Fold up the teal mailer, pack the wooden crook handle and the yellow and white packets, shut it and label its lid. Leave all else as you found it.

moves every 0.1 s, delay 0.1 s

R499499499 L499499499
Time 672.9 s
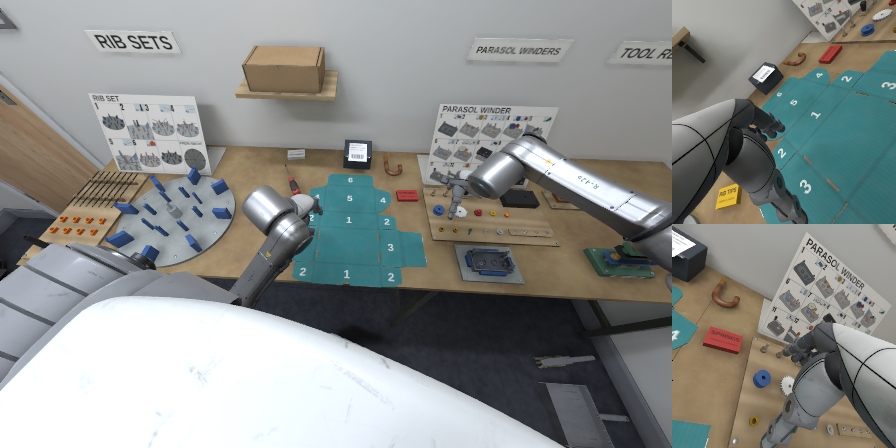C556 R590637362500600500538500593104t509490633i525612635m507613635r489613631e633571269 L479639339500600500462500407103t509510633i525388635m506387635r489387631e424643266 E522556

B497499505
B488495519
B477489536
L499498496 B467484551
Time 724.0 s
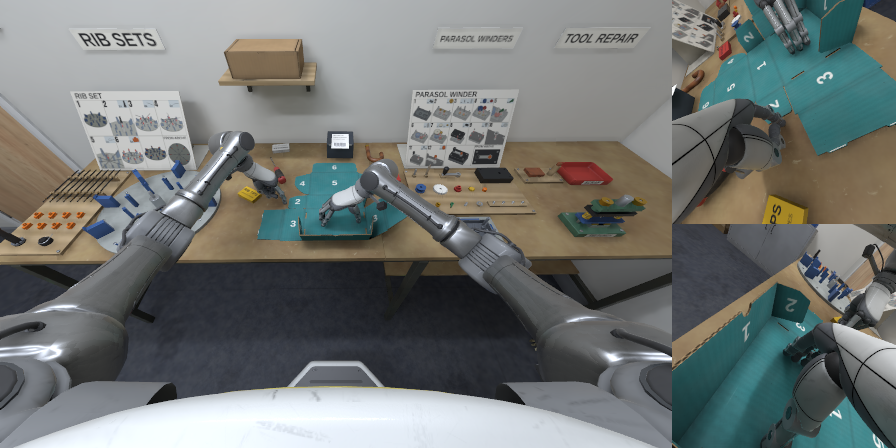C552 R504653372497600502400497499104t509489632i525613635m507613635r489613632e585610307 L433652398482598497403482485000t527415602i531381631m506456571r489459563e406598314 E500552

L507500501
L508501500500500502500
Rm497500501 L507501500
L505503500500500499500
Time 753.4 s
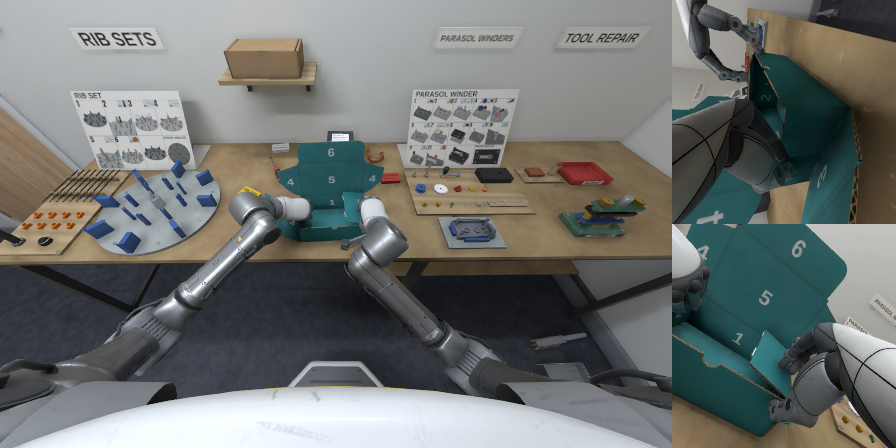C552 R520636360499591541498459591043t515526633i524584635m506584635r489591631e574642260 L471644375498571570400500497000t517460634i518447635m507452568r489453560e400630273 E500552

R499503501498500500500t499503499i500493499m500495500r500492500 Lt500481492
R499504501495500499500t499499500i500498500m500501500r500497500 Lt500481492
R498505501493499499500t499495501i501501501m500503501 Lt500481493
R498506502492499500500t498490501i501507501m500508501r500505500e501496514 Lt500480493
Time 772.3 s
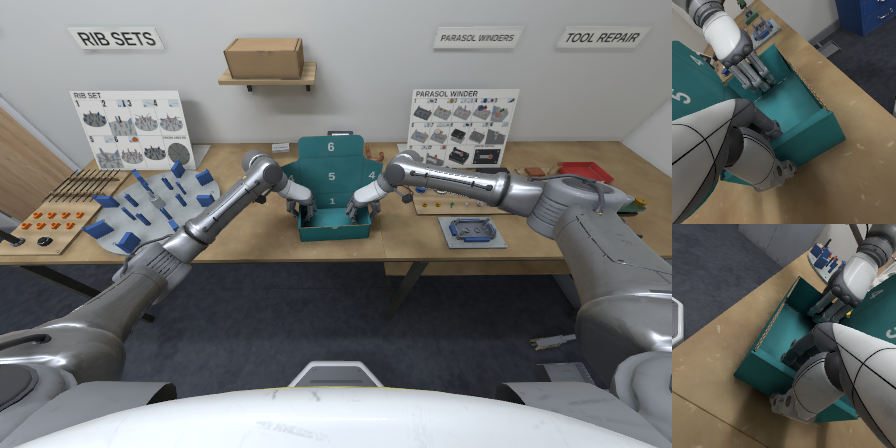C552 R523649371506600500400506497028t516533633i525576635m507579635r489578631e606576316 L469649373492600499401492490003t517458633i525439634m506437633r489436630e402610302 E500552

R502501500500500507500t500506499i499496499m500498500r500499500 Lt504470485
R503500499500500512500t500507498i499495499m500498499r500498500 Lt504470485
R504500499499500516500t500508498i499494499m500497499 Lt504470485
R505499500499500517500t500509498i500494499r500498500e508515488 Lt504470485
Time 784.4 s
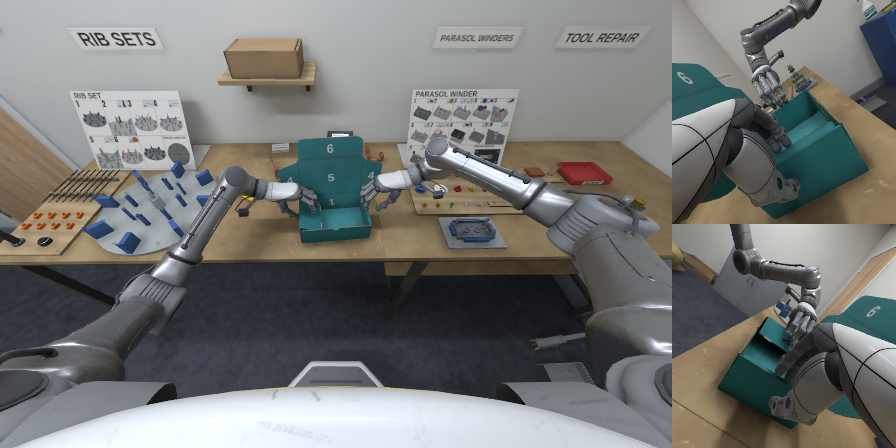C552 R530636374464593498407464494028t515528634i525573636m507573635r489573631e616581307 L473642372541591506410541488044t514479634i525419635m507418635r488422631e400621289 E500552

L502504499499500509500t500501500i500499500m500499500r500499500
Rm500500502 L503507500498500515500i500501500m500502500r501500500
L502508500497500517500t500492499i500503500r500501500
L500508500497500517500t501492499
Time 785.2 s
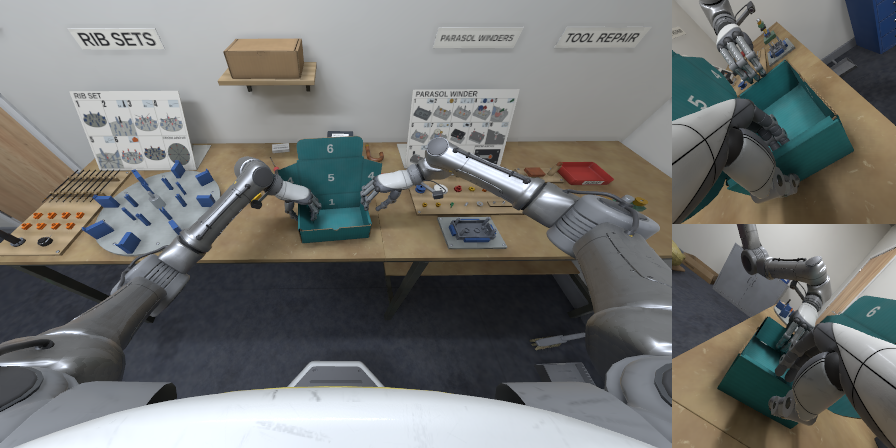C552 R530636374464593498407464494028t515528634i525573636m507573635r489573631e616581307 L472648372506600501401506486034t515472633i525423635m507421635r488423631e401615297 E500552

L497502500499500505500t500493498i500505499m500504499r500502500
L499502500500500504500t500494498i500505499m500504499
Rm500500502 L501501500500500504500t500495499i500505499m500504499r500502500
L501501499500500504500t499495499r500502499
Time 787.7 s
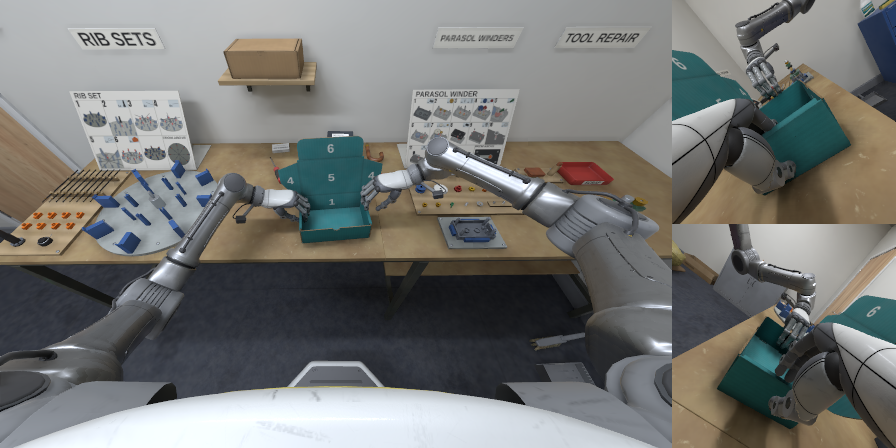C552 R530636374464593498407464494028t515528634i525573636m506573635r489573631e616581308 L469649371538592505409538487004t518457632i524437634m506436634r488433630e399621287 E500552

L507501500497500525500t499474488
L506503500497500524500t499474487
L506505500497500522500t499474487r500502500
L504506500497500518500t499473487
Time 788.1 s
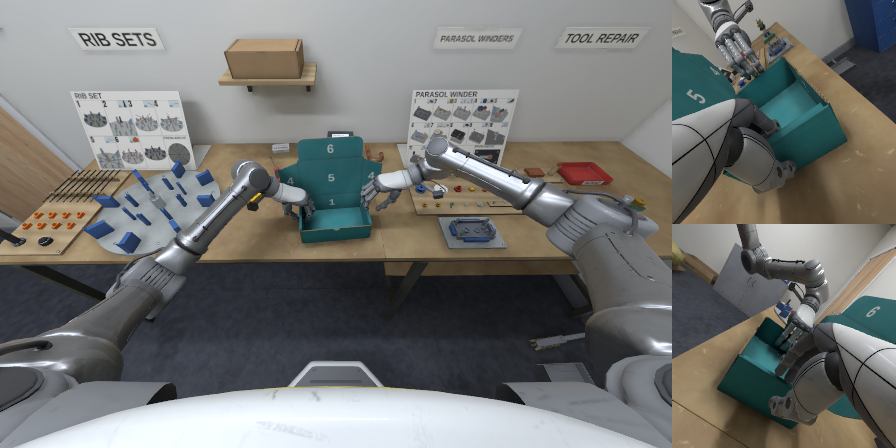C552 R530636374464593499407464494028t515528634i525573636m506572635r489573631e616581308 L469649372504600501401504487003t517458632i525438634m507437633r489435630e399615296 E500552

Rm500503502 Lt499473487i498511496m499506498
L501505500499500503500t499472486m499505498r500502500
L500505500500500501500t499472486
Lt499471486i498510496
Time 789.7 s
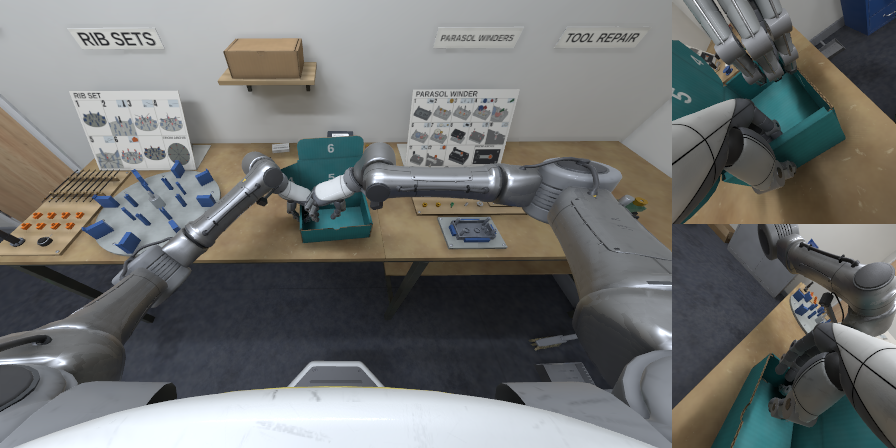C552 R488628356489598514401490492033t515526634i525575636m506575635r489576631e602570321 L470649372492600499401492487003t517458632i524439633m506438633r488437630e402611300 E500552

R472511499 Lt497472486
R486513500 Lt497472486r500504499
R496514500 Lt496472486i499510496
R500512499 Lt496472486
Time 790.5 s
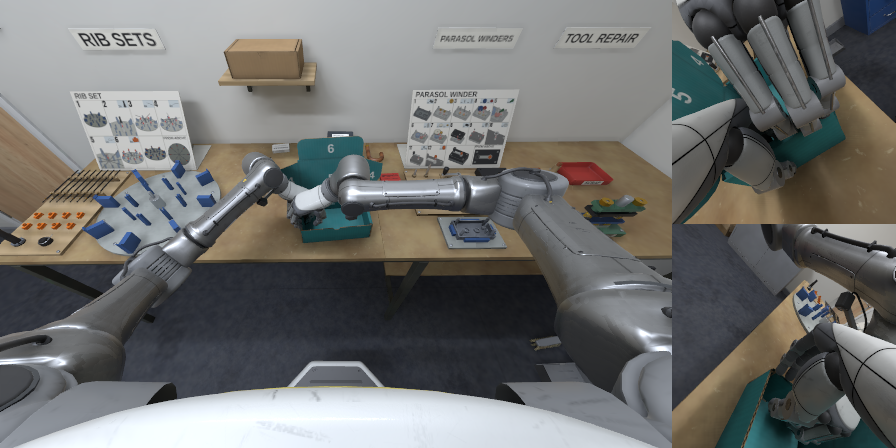C552 R477635356489598517401490492033t515526634i524574635m506576635r489576631e590577324 L470649372492600500401492487004t517458632i525439633m506438633r489437631e402611301 E500552

Lt496472487
Lt495473486
Ri501503502 Lt495473486
R503510501i501504502 Lt495473487
R504504501 Lt495473487
R504499502i502504502 Lt495473487
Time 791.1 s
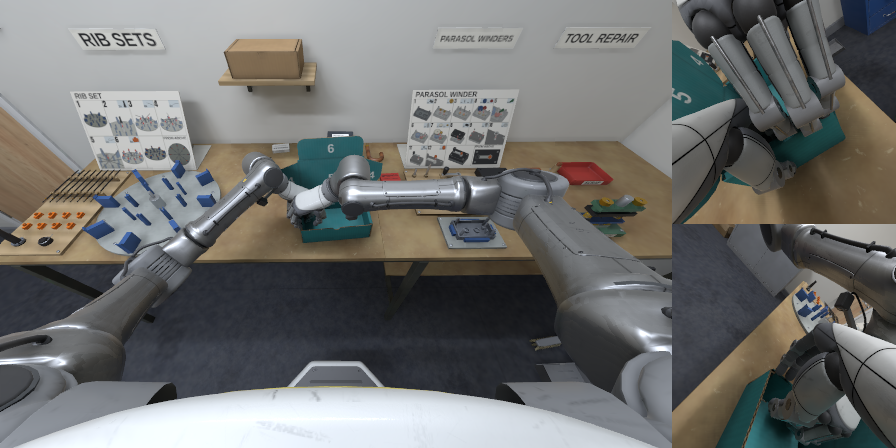C552 R477635356488598517401490492033t515526634i524574635m506576635r489576631e590577324 L470649372492600500401492487004t517458632i524439634m506438633r489437630e402611301 E500552

R504498502 Lt495473487
R504497501 Lt494473487
R503500500 Lt494473487
R502503500i499499499 Lt494473487
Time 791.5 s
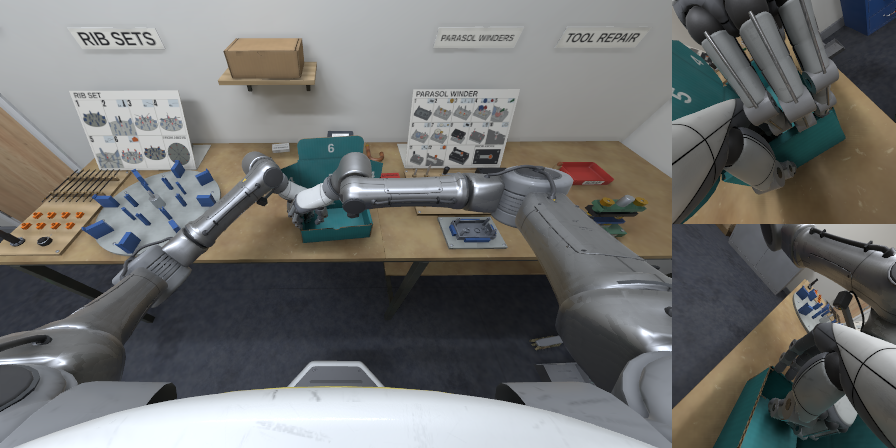C552 R479634356490598516401492492036t515526634i526579637m506576636r489576631e591576324 L470649372492600499401492487004t517458632i524439634m506438633r489437630e402611300 E500552

R502507500i499498499 Lt494473487
R502510500i499497499 Lt494473487
R503512500i499496499 Lt494473487
R503514500i499495499 Lt494473487
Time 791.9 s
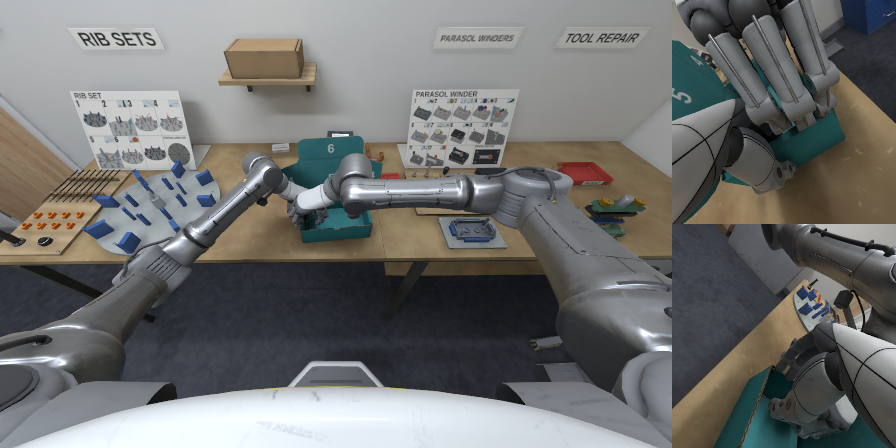C552 R479635356490598517401491492035t515526634i526579636m506575635r489576631e591577324 L470649372492600500401492487004t517458632i524438634m506438633r489437630e402611301 E500552

R503514501i499495500 Lt493473487r500505498
Ri499494500 Lt493473487i499509497
Rm501502501 Lt493473487
Ri499493500m501503501 Lt493473487
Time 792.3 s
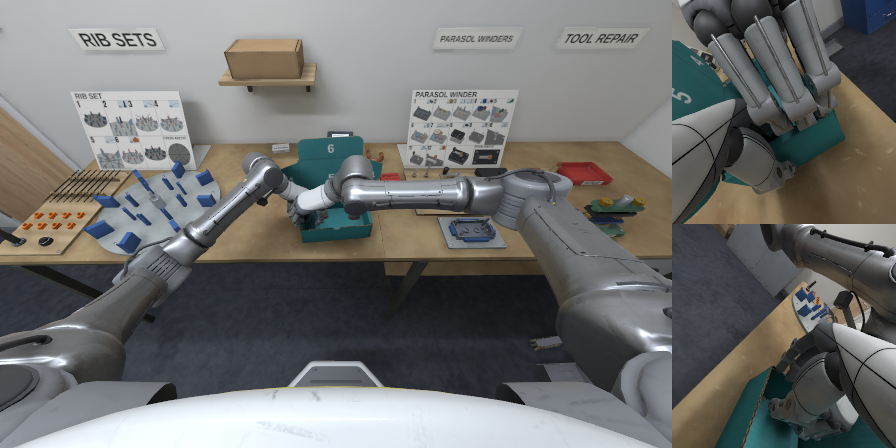C552 R479635356488598517401489491034t515526634i525579635m506574634r489576631e591578324 L470649372492600500401492487004t517458632i524438634m506438633r489437630e402611301 E500552

R503511501i500493501 Lt493473487r500506497
R502504501i500492501m501504502 Lt493473486
R501498501 Lt492473486i499508497
R501493501i499492499m500503501 Lt492473486m500504499r500505498
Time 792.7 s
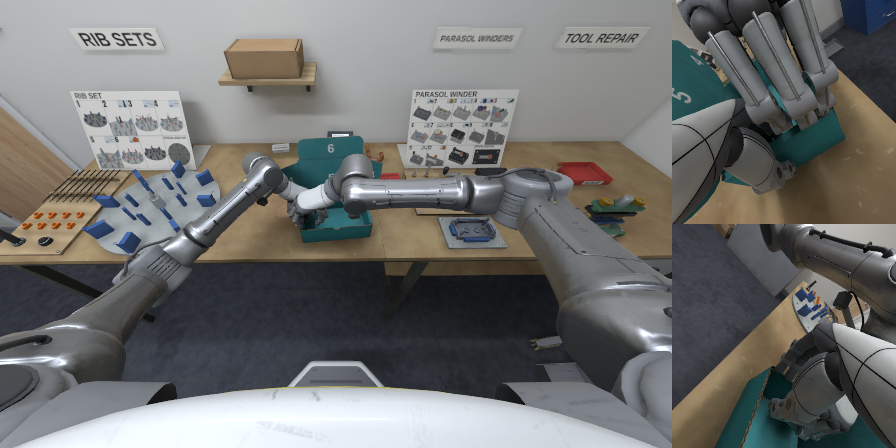C552 R479634356489598516401490492035t515526634i525578637m507576635r489576631e591577324 L470649372492600499401492487004t517458632i525439634m506438633r489438630e402611301 E500552

R501491500i499492499 Lt492473487
Ri499495499m499500500 Lt492474487
R500500499i500503499m499498499 Lt492474487
R500505499i500505500 Lt492474487
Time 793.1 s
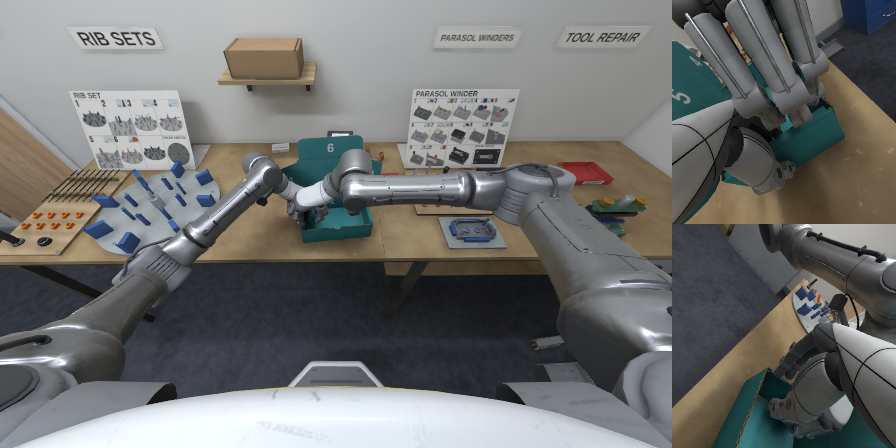C552 R479632356491598517401492492032t515526634i524570635m507578636r489576631e591575324 L470649372492600499401492487004t517458632i525438634m506437633r489438630e402611300 E500552

R501508499 Lt492474487
R501509499 Lt491474487
R501510499i501504500 Lt491474487
R502513499i501505501 Lt491474487
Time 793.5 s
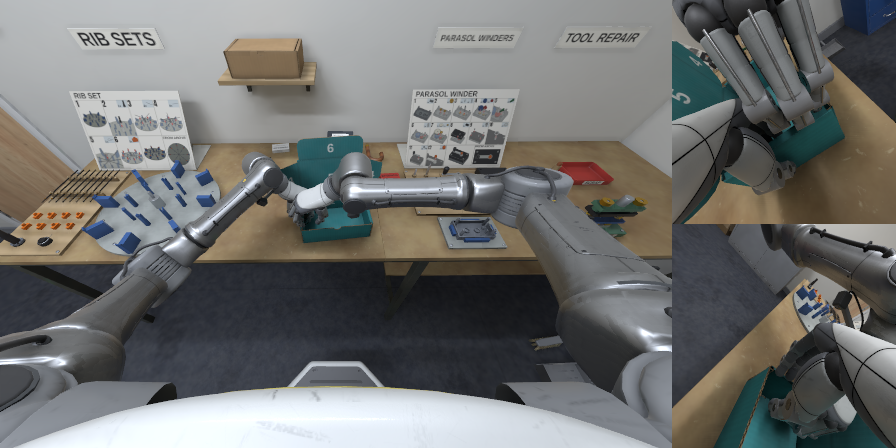C552 R479634356490598517401492492032t515526634i524571635m506576635r489576631e591576324 L470649372492600499401492487004t517458632i525438634m506437633r489437630e402611300 E500552

R502512500 Lt491474487
Ri502509502 Lt491474487
Ri502510502m501502502 Lt491474487
R500509499i502511502m501503502 L500504498t491474487r500506497
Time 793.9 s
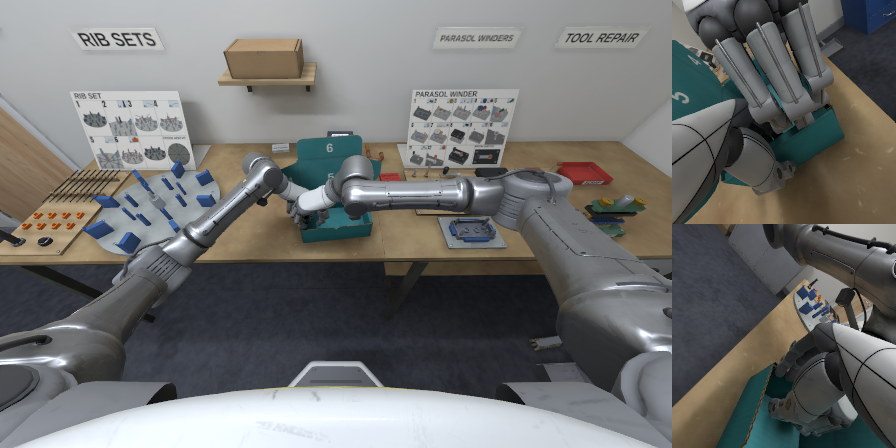C552 R479636357489598517401491492030t515526634i524571634m506574634r489576631e591578323 L470650372492600499401492487004t517458631i525438634m506437633r489437630e402611301 E500552

Ri502511502m501503502 Lt491474487
Ri501511502m500503502 Lt493469484i498512496m500506497r500507497
Ri501511502m500502502 L500502498t493467482i498512495m500507497r500506497
L501501498t497478491i499507498m500504499r500504498
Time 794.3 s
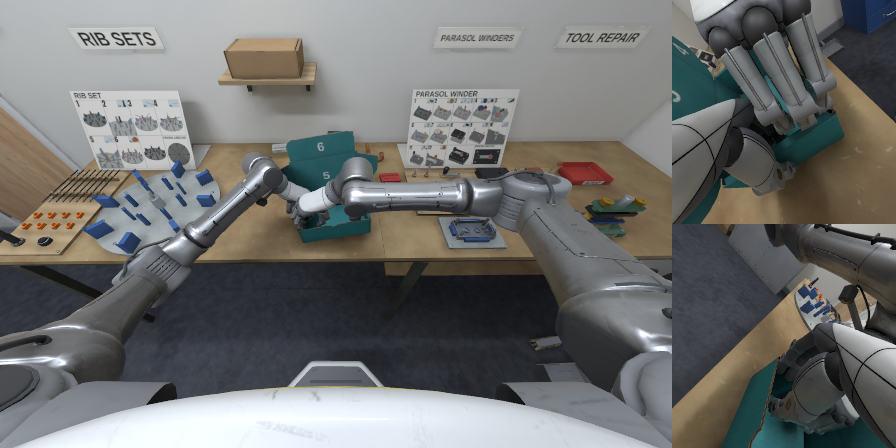C552 R480637356490598517401491492034t515526634i525577635m507576635r489576631e591578323 L470649372492600499401492487004t517459632i525439634m506438632r489438629e402611300 E500552

Ri501506501 Lt498494498i500501499m500501500r500501500
Lt500500499i500499500m500499500r500499500
Ri500503501 Lt500499499i500498500m500498500r500499500
Ri500501500m500500499 Lt500499499r500498500
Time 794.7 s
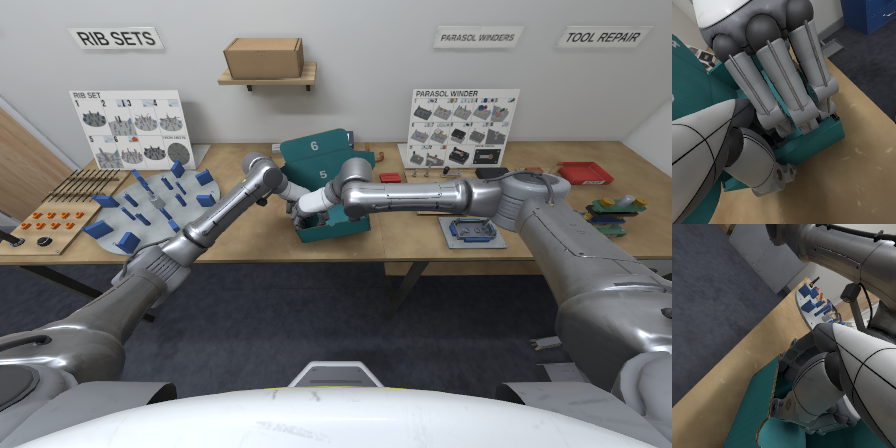C552 R480638356490598517401492492037t515526634i526581636m507577637r489576631e591578323 L470650371492600499401492487008t517462632i525438633m506437633r489437629e402611300 E500552

Ri500499500m500499499 Li500498500m500498500r500498500
Ri500498499 Lt500501499i500496500m500496500r500496500
Ri500498500 Lt499509501i500491501m500491501r500491501
Ri500497500 Lt498513502i500490502m500491502r500490501
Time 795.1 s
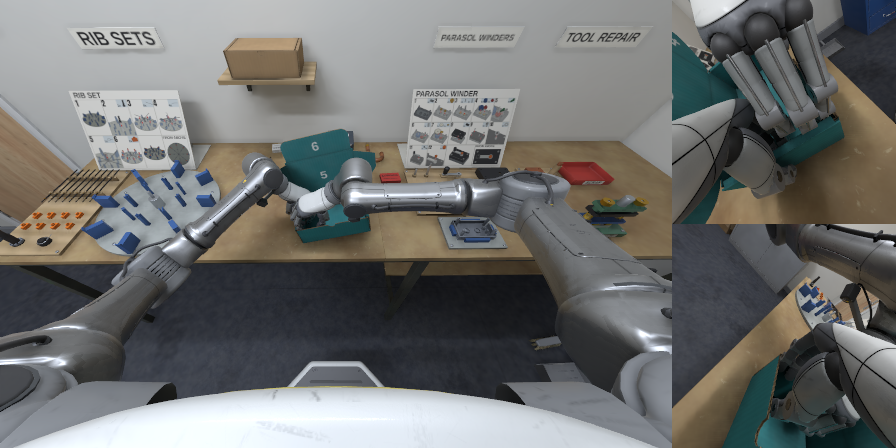C552 R480638356491598517401492492036t514526634i525579636m507576635r489576631e591578322 L470650371491600499401491487013t517463632i525434634m506433633r489434630e402612300 E500552

Lt498510502r500492501
Ri500497499 Lm500497501
Li500498500
R501496499i499498499m500501500
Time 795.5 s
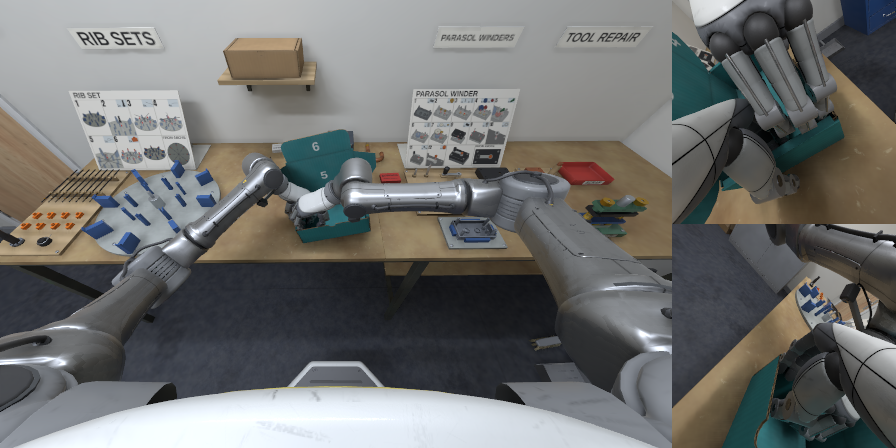C552 R480638356491598517401492492034t514526634i525576636m507575635r489576631e591578322 L470650371491600499401491487033t514474634i525426635m506425635r489424631e402612300 E500552

R504483500500499500500
R512473501500498500500 L499494499500500498500
R531474502e525473497 L498479498501499492500
R548482505498500500500 L498465496502498488500
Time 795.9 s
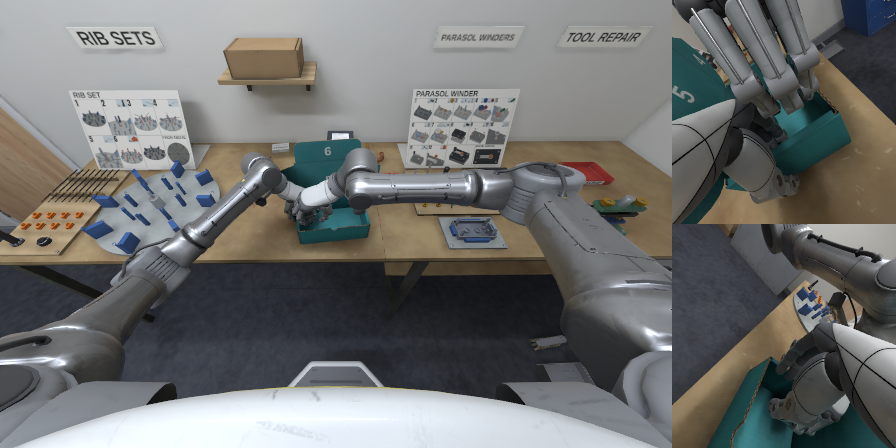C552 R484630356490598517401492490034t514526634i524575635m507576635r489576631e594574323 L470648371494600499401494487034t514475634i525424635m506425635r489424631e402611299 E500552

R556491512495500500500i501500500 L497460493502498490500
R557497518493500500500 L495465491501499494500
R557499523492500500500 L488479490500500495500
R555501524491500500500 L484494490500500496500e490504489
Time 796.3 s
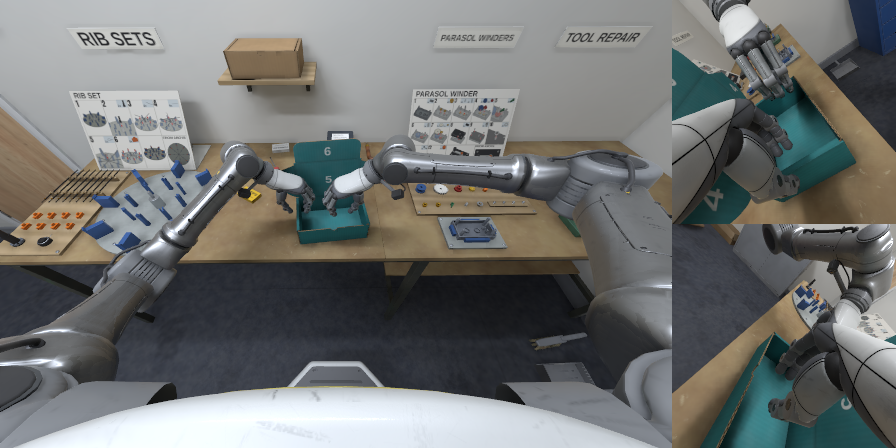C552 R507627362490599510401491491034t514526634i525575635m507576635r489576631e609564318 L468633369507600502402507484034t514475634i525424635m506425635r489424631e395610297 E500552

R550503522492500500500 L490507494
R544504521494500500500 L496514498
R532507519 L500515499
R520509515498500500500 L500512499
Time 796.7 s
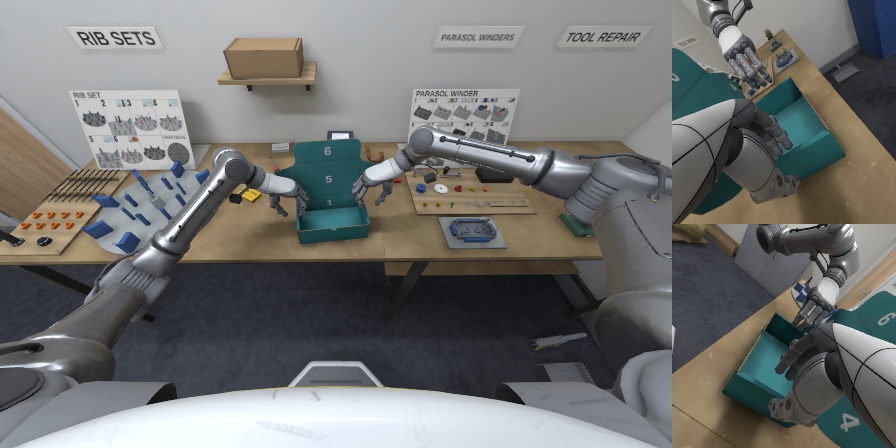C552 R528628372489599500401489492034t514526634i525575635m507576635r489576631e615564313 L464636367510599502402510484034t514475634i525424635m506425635r489424631e393612292 E500552

R508505507 L499508499
R501501501 L499505499
hold
L500497499
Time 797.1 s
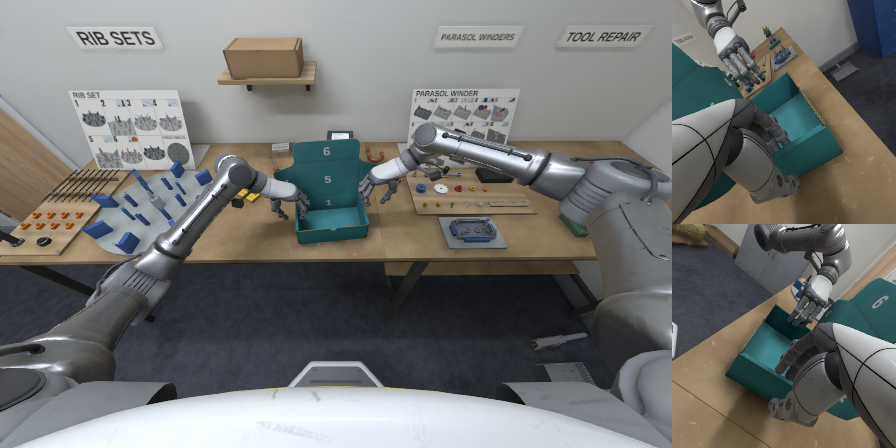C552 R531630375489599499401489492034t514526634i525575635m507576635r489576631e614566313 L464640366510599502402510484034t514475634i525424635m506424635r489424631e393614291 E500552

L500488499
L500481499
L500481499
L499485499
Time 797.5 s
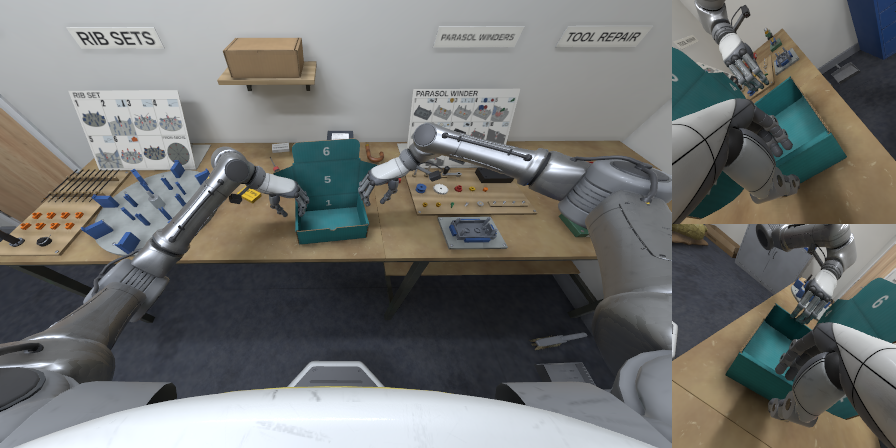C552 R531631375489599499401489492034t514526634i525575635m507576635r489576631e614566313 L464634366510599502402510484034t514475634i525424635m506425635r489424631e392612292 E500552

L499492499
hold
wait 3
R501499498 L500499498
hold
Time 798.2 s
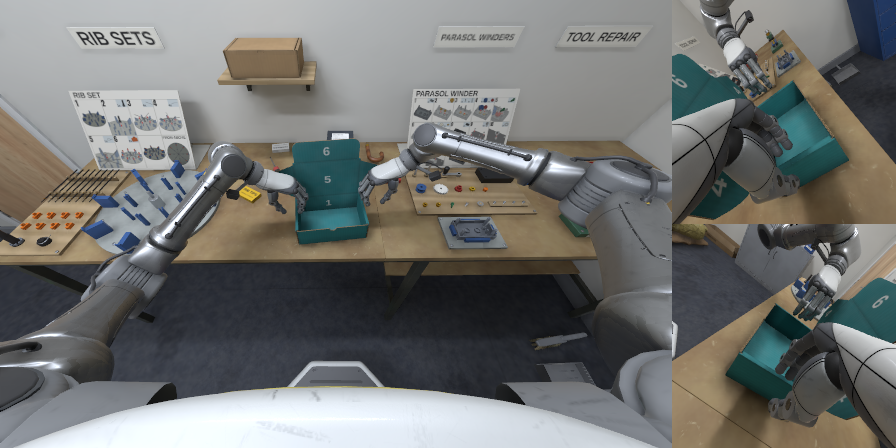C552 R531631375489599499401489492034t514526634i525575635m507576635r489576631e614566313 L464632366510599502402510484034t514475634i525424635m506425635r489424631e392611293 E500552

R500498499
hold
R500499499
hold
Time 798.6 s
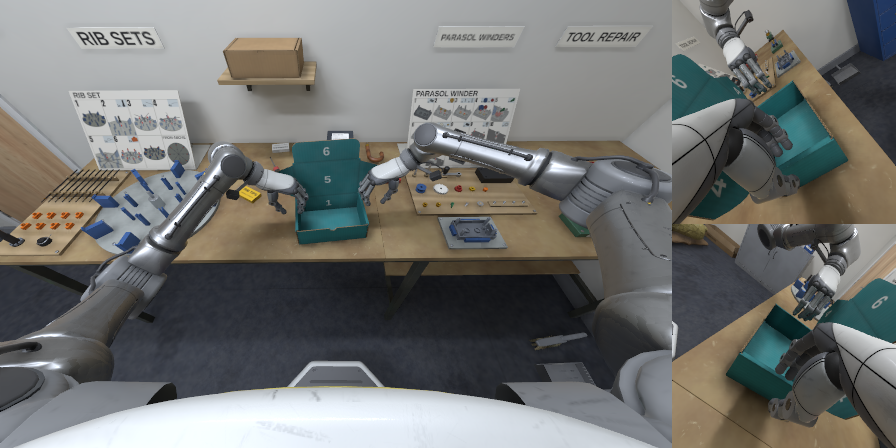C552 R531630375489599499401489492034t514526634i525575635m507576635r489576631e614566313 L464632366510599502402510484034t514475634i525424635m506425635r489424631e392611293 E500552

R495502497 L496499497
R489506495 L490500495
R491510495 L491505496
R497513498e495505502 L497512498
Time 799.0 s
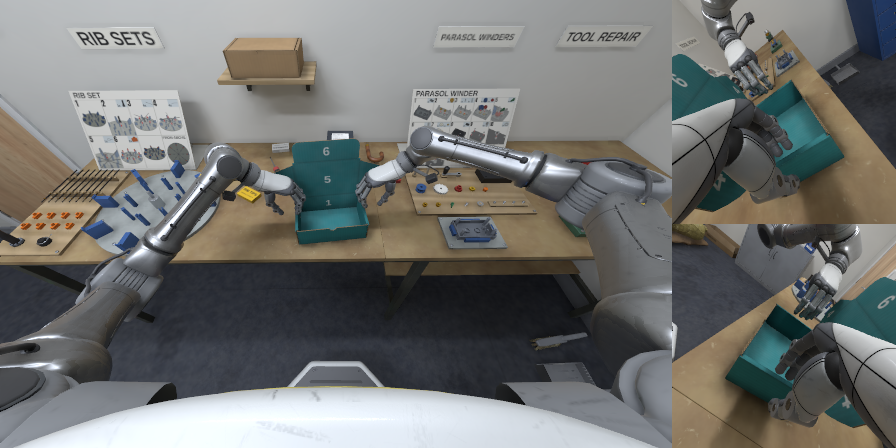C552 R528632374489599498401489492034t514526634i525575635m507576635r489576631e613567314 L462632365510599502402510484034t514475634i525424635m506425635r489424631e390611292 E500552

R501515499 L501515499
R501515499 L501515499
R501518499500500499500i499501501m500500501 L499518499
R502520500 L499520500m500499501
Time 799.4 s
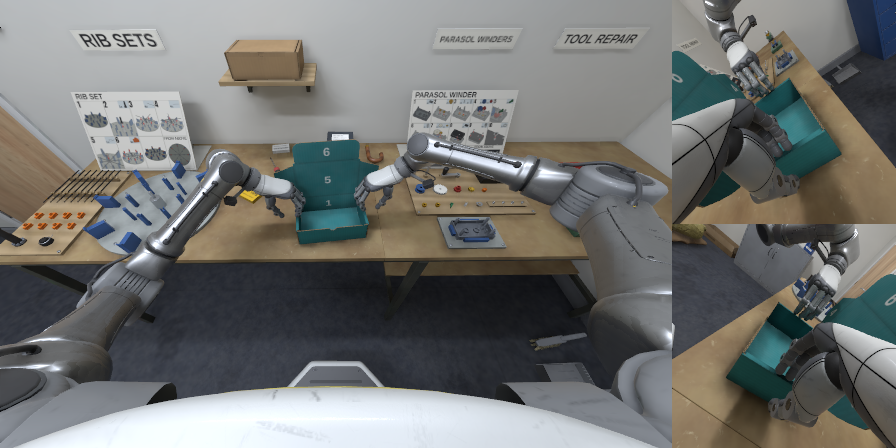C552 R528636375487599500401487492033t514526634i525574634m506575634r489576631e612569316 L462635367512599503402512484033t514475634i525425634m506425634r489424631e390613292 E500552

Li500499502
Rm500501502 Li500498502
R502512500i500503502 L499511500
R502502500 L499501500i501497502m500498502
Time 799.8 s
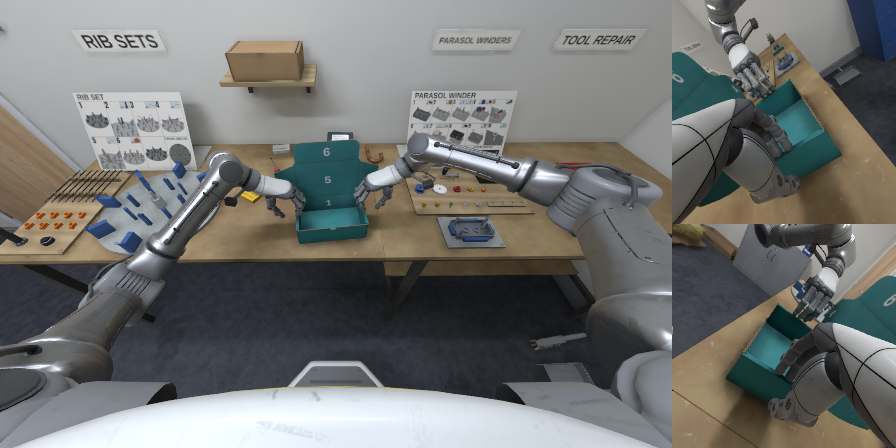C552 R528636376486599499401486492033t514526634i525574634m506575634r489576631e612570317 L462636368513599503402514484033t514475634i524426634m506425634r489424631e391613293 E500552

R502495500m500501502 L499493500i501497502
R502490500 L499488499m500499502
R501489498i500499500m500500501 L499488497i499500500m500500501
R500492496i500499499m500499499 Li500502499m500501499
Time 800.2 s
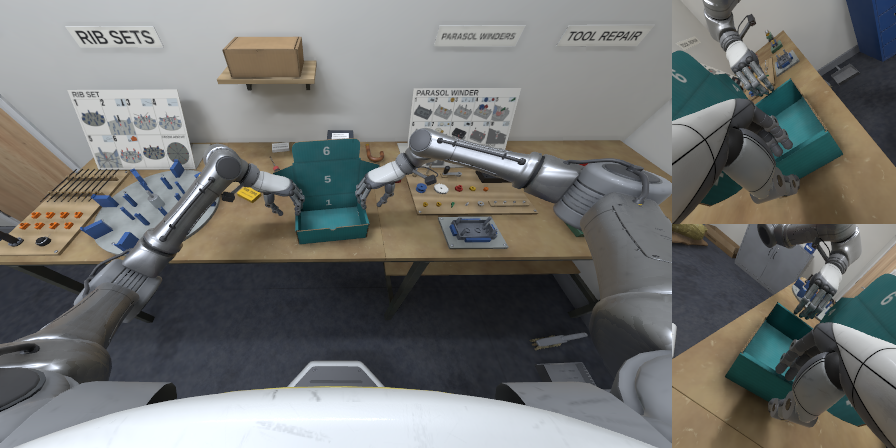C552 R529633374489599498401488492035t514526634i525577636m506577636r489576631e613567313 L461632365510599501402511484035t514475634i525423637m506423637r489424631e390611291 E500552

L500497498
hold
hold
hold
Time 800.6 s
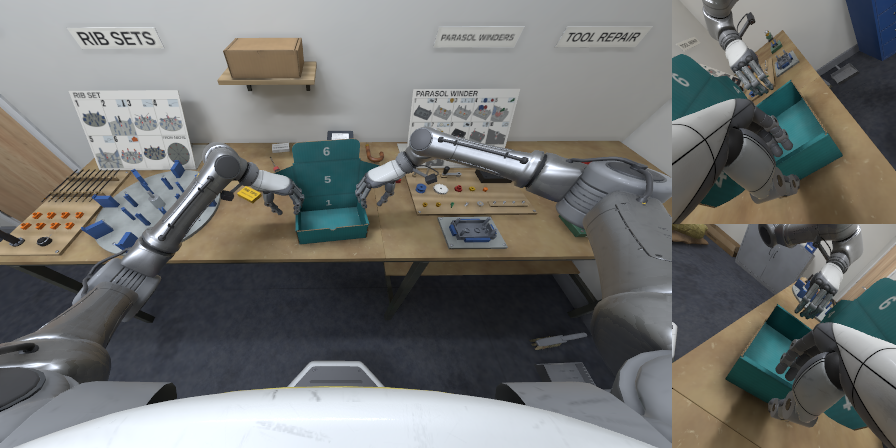C552 R529632374489599499401489492034t514526634i525576635m506575635r489576631e613567314 L461632365510599502402510484034t514475634i525425636m506424635r489424631e389610292 E500552

R499502499
R498506499 L500499498
R499509499
R500510499
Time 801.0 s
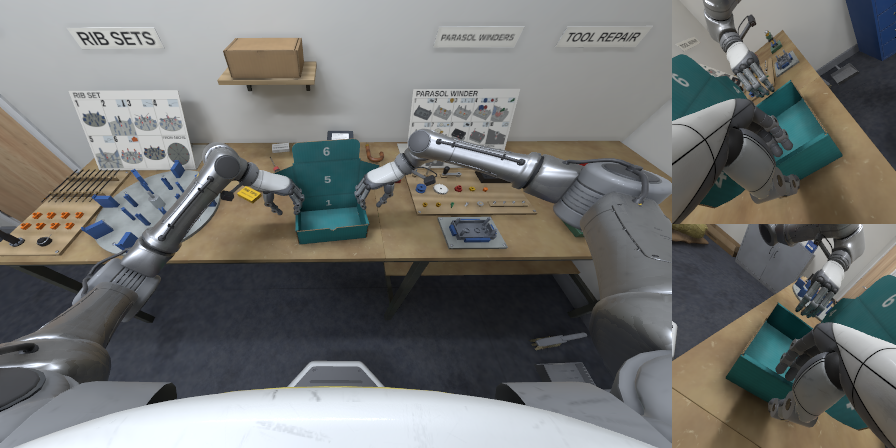C552 R528634374489599499401489492034t514526634i525576635m506575635r489576631e613567314 L461631365510599502402510484034t514475634i525425636m506424635r489424631e389610292 E500552

R500512499
R502516499m500501501e495506502
R503518500e495508501
R504520500m500502504e495509501
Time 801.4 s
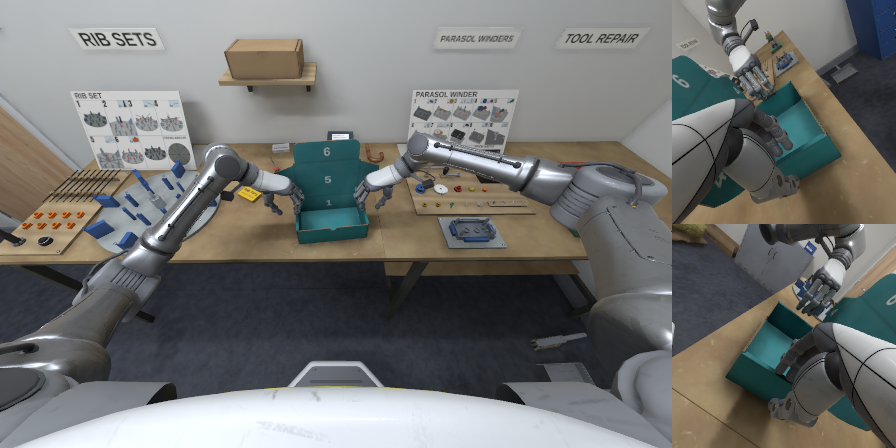C552 R528636375487599500401488491033t514526634i525575635m506574632r489576631e613569315 L461631366510599502402510484034t514475634i525425636m506424635r489424631e390611293 E500552

R504520500i500501501m500503504
R504518500m500504505
R503508499m500505506
R502498499i500502502
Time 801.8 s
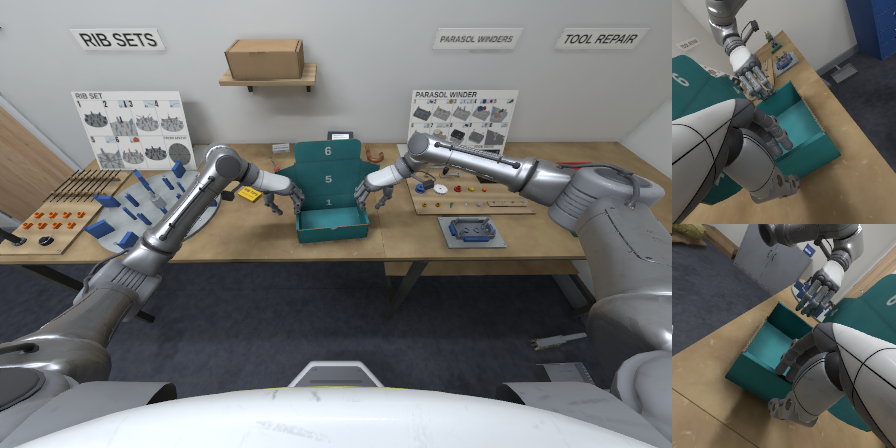C552 R528636375486599500401486491032t514526634i525575635m507574632r489576631e612570315 L461632366510599502402510484034t514475634i525425636m506424635r489424631e390611293 E500552

R501492499m500505505
R501489498m500504504
R500490498i500499499m500501500
Rm500497498
